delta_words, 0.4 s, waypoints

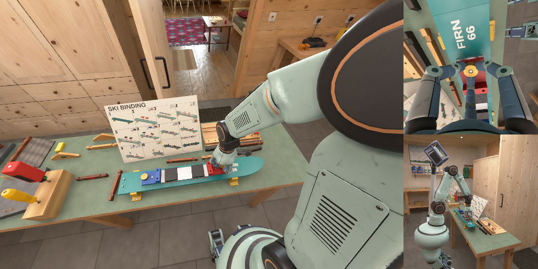R 93 585 284, 0 100 0, -53 0 -85, 21, tips 0 -19 146, 16 9 146, -16 9 146. Base. Head -9 52. Camera 678, 0 78 62, 100 0 0

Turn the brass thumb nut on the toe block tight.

R right 0 cw 25 close 15t500514493i480489488m520489489 B501500500
